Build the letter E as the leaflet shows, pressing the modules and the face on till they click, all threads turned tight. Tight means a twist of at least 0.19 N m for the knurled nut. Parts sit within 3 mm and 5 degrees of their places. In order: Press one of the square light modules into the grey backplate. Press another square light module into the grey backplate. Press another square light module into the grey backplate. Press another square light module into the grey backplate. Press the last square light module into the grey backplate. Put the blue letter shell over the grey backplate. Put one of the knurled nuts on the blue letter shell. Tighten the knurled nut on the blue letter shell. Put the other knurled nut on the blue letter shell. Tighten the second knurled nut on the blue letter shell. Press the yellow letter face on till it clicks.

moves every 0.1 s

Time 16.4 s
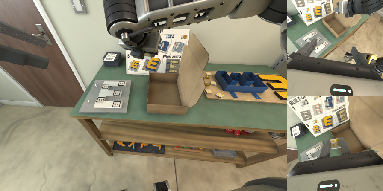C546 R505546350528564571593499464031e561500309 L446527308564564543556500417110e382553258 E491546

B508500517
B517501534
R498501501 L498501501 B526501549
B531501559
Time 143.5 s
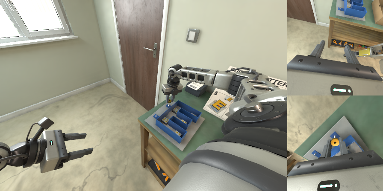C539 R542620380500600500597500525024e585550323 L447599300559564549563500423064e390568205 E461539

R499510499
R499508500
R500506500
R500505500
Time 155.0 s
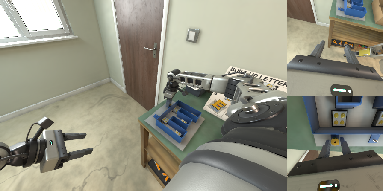C539 R541626380500600500447500415032e583553323 L447599300559564549563500423064e390568205 E461539

R500499500500471500500
R500500500500454500500
R500500500500448500500
R500500500500447500500
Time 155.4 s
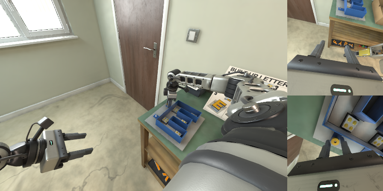C539 R542626380500600500502500400032e583553323 L447599300559564549563500423064e390568205 E461539

R500500500500446500500
R500501500500446500500
R500500500500446500500
R500500500500446500500
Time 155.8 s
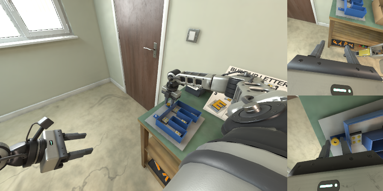C539 R542626380500600500574500433032e583553324 L447599300559564549563500423064e390568205 E461539

R500500500500447500500
R500500500500447500500
R500500500500446500500
R500500500500446500500
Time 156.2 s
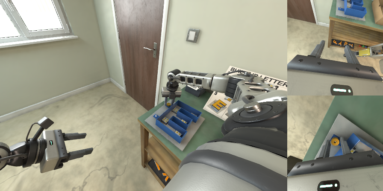C539 R541626380500600500600500497032e583552324 L447599300559564549563500423064e390568205 E461539

R500500500500447500500
R500500500500447500500
R500500500500446500500
R500500500500446500500
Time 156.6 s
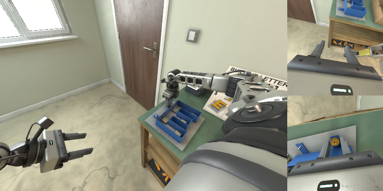C539 R541626380500600500571500570032e583552324 L447599300559564549563500423064e390568205 E461539

R500500500500447500500
R500500500500447500500
R500500500500446500500
R500499500500446500500
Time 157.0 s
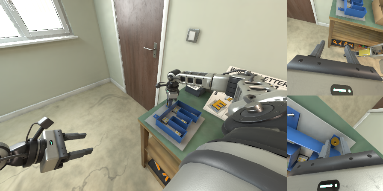C539 R541626380500600500488500599032e583551324 L447599300559564549563500423064e390568205 E461539

R500500500500447500500
R500500500500447499500
R500500500500446499500
R500500500499446500500
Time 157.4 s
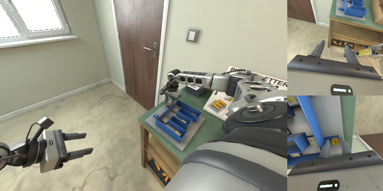C539 R541626380500600501426500568032e583551324 L447599300559564549563500423064e390568205 E461539

R500500500499447500500
R500500500500455500500
R500500500500475500500
hold
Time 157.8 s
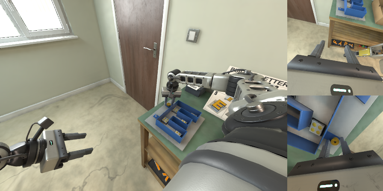C539 R541626380500600500400500504032e583551324 L447599300559564549563500423064e390568205 E461539

hold
hold
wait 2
R500501500
hold
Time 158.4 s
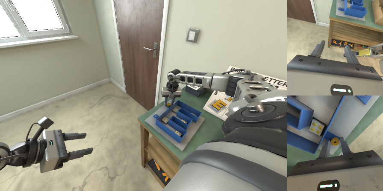C539 R541626380500600500400500502032e583551324 L447599300559564549563500423064e390568205 E461539

hold
hold
R500501500500499500468
R501501500500503500500e500496501
R501501500500522500500
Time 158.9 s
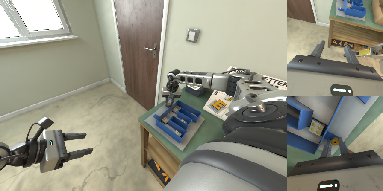C539 R542627380500600500400500508024e583551324 L447599300559564549564500423064e390568205 E461539

R500501500500542500500
R500501500500552500500
R500501500500554500500
R500501500500554500500
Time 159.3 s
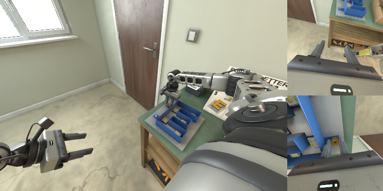C539 R542627380500600500434500575024e583551324 L447599300559564549564500423064e390568205 E461539

R500501500500553500500
R500501500500553500500
R500501500501554500500
R500501500501554500500
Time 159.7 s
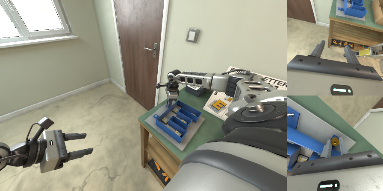C539 R542627380500600500508500600024e583551324 L447599300559564549563500423064e390568205 E461539

R500501500500554500500
R500501500500553500500
R500501500500553500500
R500501500500554500500
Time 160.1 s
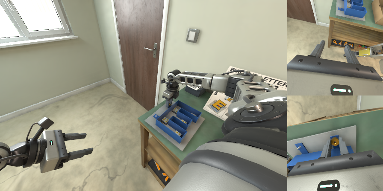C539 R542627380500600500578500563024e583552324 L447599300559564549563500423064e390568205 E461539

R500501500500554500500
R500501500500554500500
R500501500500554500500
R500501500500553500500
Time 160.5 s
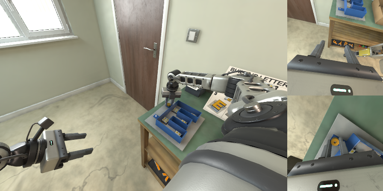C539 R542627380500600500600500497024e583552324 L447599300559564549563500423064e390568205 E461539

R500501500500553500500
R500501500500554500500
R501501500500554500500
R501501500500553499500
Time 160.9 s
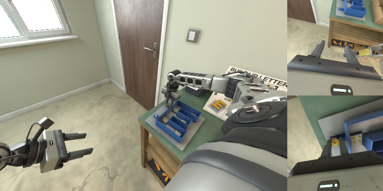C539 R542627380500600500559500419024e583553324 L447599300559564549563500423064e390568205 E461539

R501501500500553499500
R501501500500554500500
R501501500500554500500
R501501500500554500500
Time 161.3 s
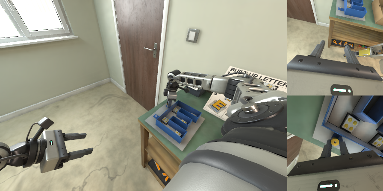C539 R542627380500600500483500402024e583554323 L447599300559564549563500423064e390568205 E461539

R500501500500550500500
R501501500500531500500
R501501500500511500500
hold
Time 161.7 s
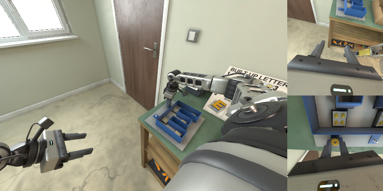C539 R542627380500600500447500415024e583554323 L447599300559564549563500423064e390568205 E461539

hold
R501501500500500499510
R501501500500500499508
hold
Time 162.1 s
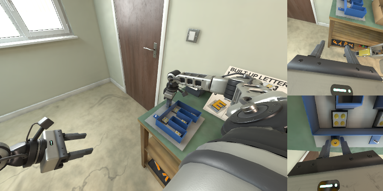C539 R542628379501600500447500415032e583554323 L447599300559564549564500423064e390568205 E461539

hold
R499500500
hold
R500501500500496500500
R500500500500477500500
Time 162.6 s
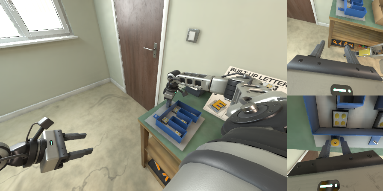C539 R542628379501600500453500412032e583554323 L447599300559564549563500423064e390568205 E461539

R500500500500457500500
R500500500500448500500
R500500500500447500500
R500500500500447500500
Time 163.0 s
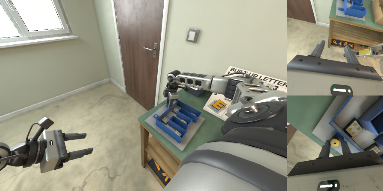C539 R542628379500600500527500404032e583554323 L447599300559564549563500423064e390568205 E461539

R500500500499447500500
R500500500499446500500
R500500500500446500500
R500500500500447500500
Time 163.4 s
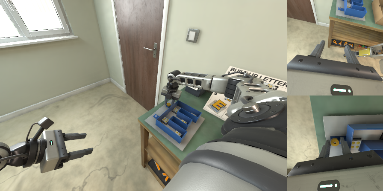C539 R542628379500600500588500453032e583553323 L447599300559564549563500423064e390568205 E461539

R500500500500447500500
R500500500500446500500
R500500500500446500500
R500500500500446500500
